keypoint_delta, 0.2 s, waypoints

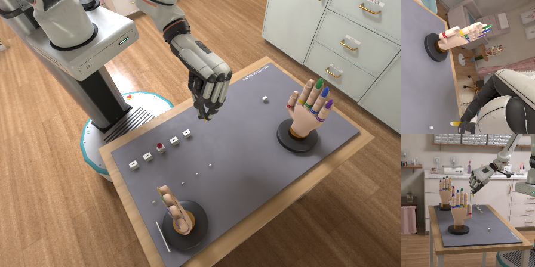R -26 467 350, -16 85 -50, 93 -4 -37, 0, tips 22 59 176, 23 76 178, 9 64 89, -14 60 80, -31 60 72. Base. Camera 1373, -7 85 52, 100 8 0

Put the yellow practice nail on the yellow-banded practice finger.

R538477509520502496522502502t502516494i503484494m500500500r499500501l501500500 B500500500
